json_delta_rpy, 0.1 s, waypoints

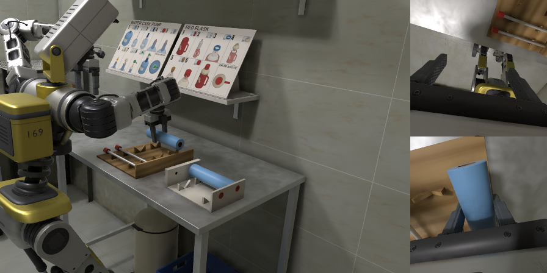R 531 52 65, 14 -1 -99, 99 -5 14, 48. L 276 202 281, 0 0 -100, 0 -100 0, 110. Base. Camera -499 -1061 573, 73 61 -31, 65 -76 6

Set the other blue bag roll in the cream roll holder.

{"right": {"position": {"x": -38.6, "y": -72.2, "z": 43.9}, "rotation": {"roll": 0.3, "pitch": 0.2, "yaw": 0.0}, "grip": 0.34}, "left": {"position": {"x": -0.1, "y": -0.7, "z": 0.0}}, "base": {"forward": -0.3, "left": 0.1, "turn_left": 0.0}}
